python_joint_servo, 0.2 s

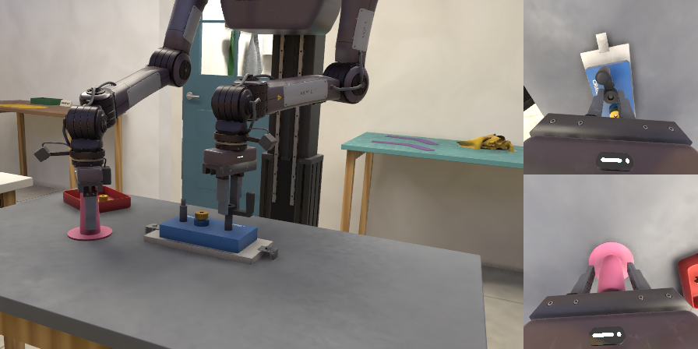R joints 15 5 -6 59 -23 -73 66, 505 -211 33, 0 1 -100, -64 -77 -1, 60. L joints -1 -2 -26 86 29 -85 75, 416 82 90, 0 0 -100, 98 -21 0, 24. Torso joints 945. Base. Camera 1228 546 362, -88 -43 -21, -44 89 5
right.servo_j([0.266, 0.092, -0.097, 1.038, -0.403, -1.265, 1.152])
right.gripper.move(0.060)
left.servo_j([-0.015, -0.037, -0.455, 1.499, 0.502, -1.487, 1.309])
left.gripper.move(0.024)
torso.move(0.945)
base.move(0.000, 0.000, 0.000)

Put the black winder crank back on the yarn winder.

right.servo_j([0.267, 0.091, -0.097, 1.036, -0.403, -1.266, 1.152])
right.gripper.move(0.020)
left.servo_j([-0.014, -0.036, -0.456, 1.500, 0.503, -1.489, 1.309])
left.gripper.move(0.042)
